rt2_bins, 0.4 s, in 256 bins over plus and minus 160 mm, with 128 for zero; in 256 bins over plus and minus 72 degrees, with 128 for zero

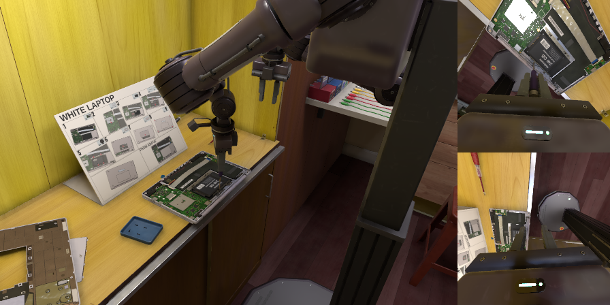R 322 -172 1047, 0 -1 -100, -99 -16 0, 32. L 368 26 879, 0 0 -100, 62 -79 0, 15. Base. Camera -99 800 1501, 42 -73 -54, -85 -52 5

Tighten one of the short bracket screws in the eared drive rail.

0 128 128 128 128 128 128 181 129 127 128 128 128 206 255 128 128 128
